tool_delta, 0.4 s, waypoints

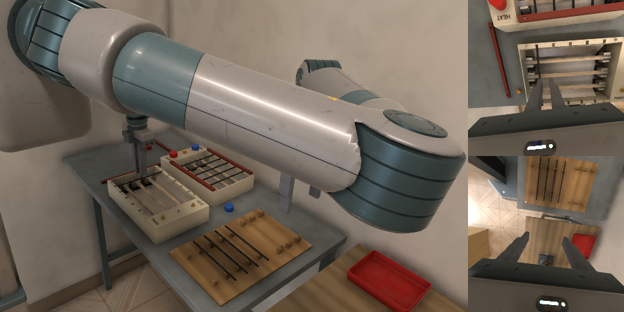R 164 424 649, 0 100 0, 76 0 65, 88. L -293 634 1104, 0 100 0, 71 0 -70, 18. Base. Camera 725, 2 45 89, 100 -5 0

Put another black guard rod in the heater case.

R499501500500500500500 L483647487500500443503 B500500500
